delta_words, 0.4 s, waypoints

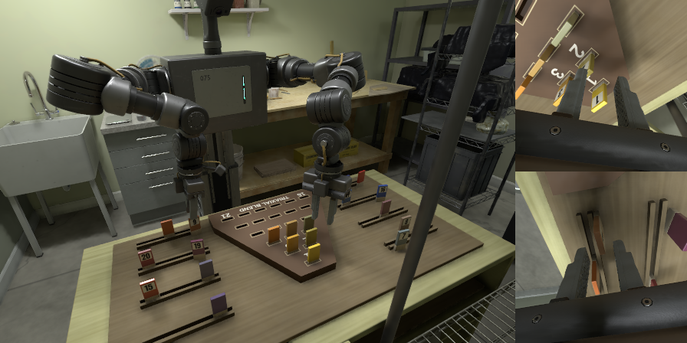R -213 470 657, -11 99 -6, 47 0 -88, 29. L 156 444 580, -5 99 -12, 81 -3 -59, 32. Base. Camera 571, -2 46 89, 100 4 0

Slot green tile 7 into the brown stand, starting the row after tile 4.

R right 0 L right 122 near 5 tipnear 3 ccw 29 tipleft 1 open 16 B500500500
